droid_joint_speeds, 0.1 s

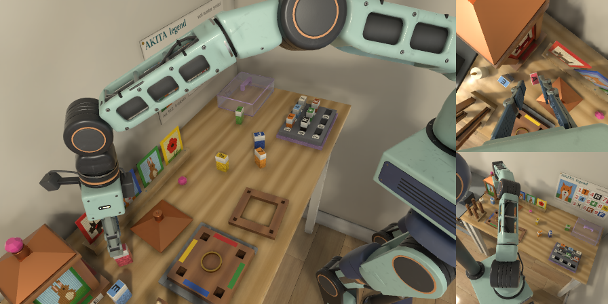R joints -56 68 26 49 -26 57 -2, 312 666 103, 3 17 -98, 98 -19 0, 35. Torso joints 406. Base. Camera -118 617 642, 65 -35 -68, -53 -85 -6

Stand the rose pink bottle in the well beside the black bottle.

[0.02, 0.07, -0.01, -0.02, -0.01, -0.05, -0.03, 0.74, 0.000, 0.000, 0.000, 0.00]
